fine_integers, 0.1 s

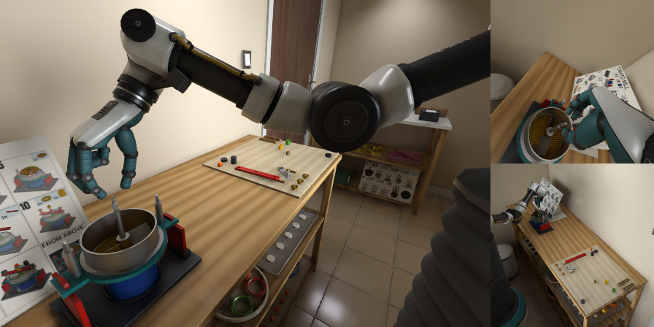R 667 -115 228, 1 6 -100, 60 80 6, 24, tips 15 27 124, 24 66 125, 6 67 125, -10 41 65, -21 40 59. Base. Camera 416 199 425, 8 -91 -41, -99 -10 2
66675,-11515,22765,-9954,-29711,-981,2429,1512,2726,12434,2361,6638,12523,610,6672,12547,-1021,4100,6540,-2136,3972,5853,0,0,0

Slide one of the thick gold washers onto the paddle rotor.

65864,-12361,23576,-9689,-29779,-986,3507,1512,2126,12433,2361,7138,12523,610,7172,12547,-1025,4019,6551,-2147,3874,5930,-5,2,4
